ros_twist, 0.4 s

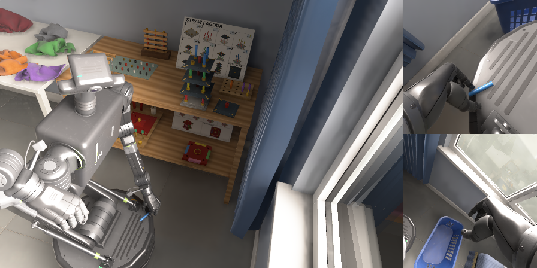R 207 -337 1030, 0 0 -100, 100 8 0, 23, tips 15 20 125, 15 73 125, 7 44 74, -10 40 66, -22 39 59. L 200 139 263, -11 -14 -98, -90 43 4, 31, tips 15 -1 124, 17 -50 125, 6 -44 74, -10 -40 66, -21 -39 60. Base. Camera 577 -651 1757, -12 70 -70, 97 25 8

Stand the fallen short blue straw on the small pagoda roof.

right_twist: {linear: {x: 0.000, y: 0.000, z: 0.000}, angular: {x: 0.00, y: 0.00, z: 0.00}}
right_gripper: {position: 0.023}
right_thumb: {thumb_x: 0.000, thumb_y: 0.000, thumb_z: 0.000}
right_index: {index_x: 0.000, index_y: 0.000, index_z: 0.000}
right_middle: {middle_x: 0.000, middle_y: 0.000, middle_z: 0.000}
right_ring: {ring_x: 0.000, ring_y: 0.000, ring_z: 0.000}
right_little: {little_x: 0.000, little_y: 0.000, little_z: 0.000}
left_twist: {linear: {x: 0.000, y: 0.000, z: 0.000}, angular: {x: 0.00, y: 0.00, z: 0.00}}
left_gripper: {position: 0.021}
left_thumb: {thumb_x: 0.000, thumb_y: -0.026, thumb_z: 0.000}
left_index: {index_x: 0.000, index_y: 0.000, index_z: 0.000}
left_middle: {middle_x: 0.000, middle_y: 0.000, middle_z: 0.000}
left_ring: {ring_x: 0.000, ring_y: 0.000, ring_z: 0.000}
left_little: {little_x: 0.000, little_y: 0.000, little_z: 0.000}
cmd_vel: {linear: {x: 0.000, y: 0.000}, angular: {z: 0.000}}
